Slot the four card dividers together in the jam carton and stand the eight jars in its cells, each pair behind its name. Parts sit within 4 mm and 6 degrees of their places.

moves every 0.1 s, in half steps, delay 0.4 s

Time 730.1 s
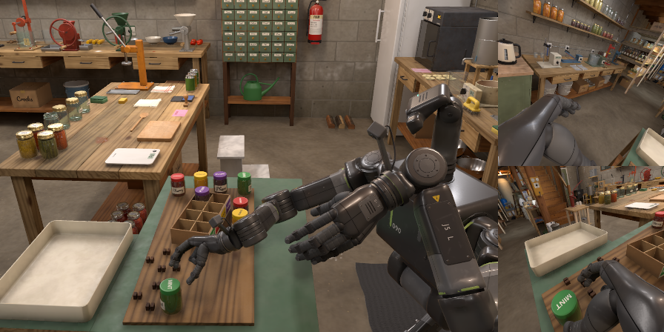C527 R450690473442571459442500581068t515505625i524588625m506588625r490540566l479539559e522682540 L519610404428559536548505588096t515512623i521394624m504394625r487393622l472396602e585640359

R484520488t500512500i500488500m500488500
R490510493t500511500i500489500m500490500
Rt500503500i500495500m500495500
R503500501t500505500i499498500m500498500
Rt501516498i499493499m500494498r500500497l500500498
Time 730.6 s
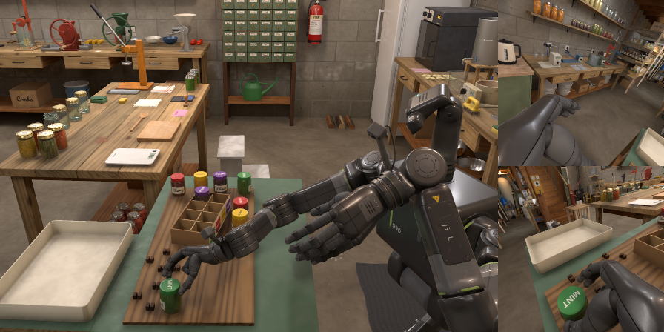C527 R445697469443571459442500581062t515507625i524585625m506585625r490540566l479539559e522683536 L519610404428559536548505588096t515512623i521394624m504394625r487393622l472396602e585640359

Rt502527495i498488498m500489497
Rt502529493i499486497m500487496r500500497l501500497
R501496502t502530493i498484497m500485496r500500497
R501478502r500500497l501501498
R502454504r500500497l500500498e489476500
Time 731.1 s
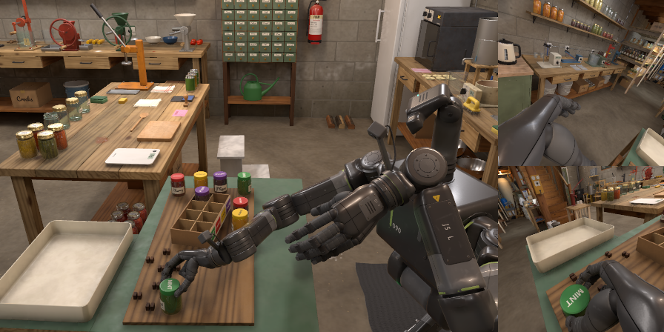C527 R444698469442571459442500581049t515514625i524578625m506578625r490540565l479539558e522683535 L519610404428559536548505588096t515512623i521394624m504394625r487393622l472396602e585640359

R502426510498502501500i499484497r500500497l500500498e484464503
R502412523e484460507
R502414545500504500500r500501497l500501498e488466523
R501424567500506500500e491472539
R501446587500506500500e500484559
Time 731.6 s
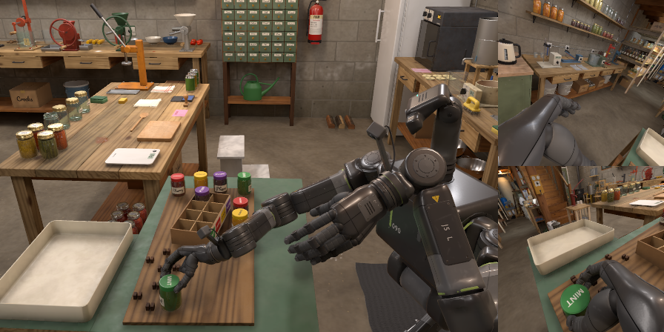C527 R444693469442571459442500582048t514515624i524578625m506577625r490540560l479540555e522681535 L518610404428559536548505588096t515512623i521394624m504394625r487393622l472396602e585640359

R500464600500506500500r499501499l500501499e506492574
R502480608500506500500e513498579
R503486610500506500500e520500581
R503486610500508500500t504530493r500501499l500501499e524496579
R503486610500508500500e528492577
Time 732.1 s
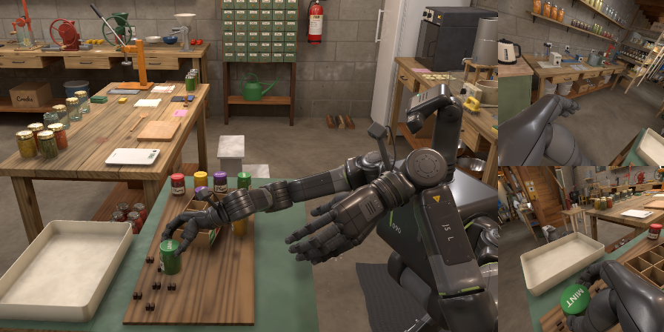C527 R443675484441571461446500584048t514515624i524577625m506577625r490541557l479540552e519674543 L519610404428559536548505588096t515512623i521394624m504394625r487393622l472396602e585640359

R502486608500506500500e531492576
R502486608500506500500e535490574
R504488608500508500500e536488572
R503486610e540484570
R502490604500506500500e542484565
